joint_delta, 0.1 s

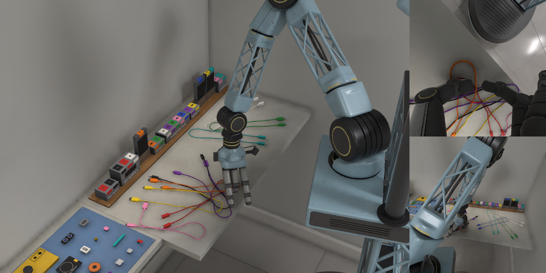R joints 50 49 36 134 -67 21 -75, 472 -92 845, -4 15 -99, -47 87 15, 16, tips 0 -21 158, 30 125 157, 0 18 160, -30 123 159. Torso joints 591. Base. Camera 116 1435 2290, 22 -76 -61, -96 -27 -2

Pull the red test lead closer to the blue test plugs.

R490507483499482489508501t500501500i500500500m500500500r500502498 B500500500
